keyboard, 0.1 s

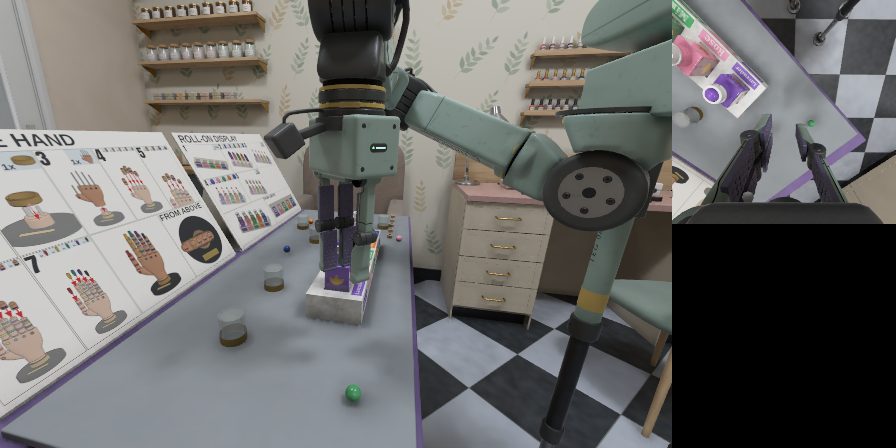R 15 130 306, 0 100 0, 54 0 -84, 30. Base. Camera 263, 0 28 96, 100 -1 0

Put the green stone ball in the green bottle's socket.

> d2 f13 s18
